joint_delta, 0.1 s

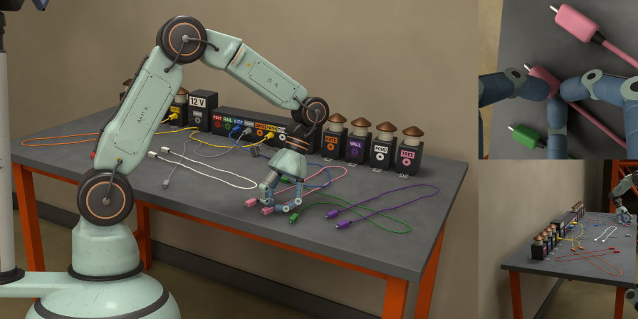R joints 75 21 102 0 79 -30, 73 -375 5, -32 35 -88, 60 -65 -47, 10, tips 0 -17 130, 10 5 133, -10 5 133. Torso joints 17. Base. Camera -1051 -278 582, 93 -1 -37, -1 -100 2

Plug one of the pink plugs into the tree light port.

R500500501501498499490t500505499i491495493m510495493 B500500500
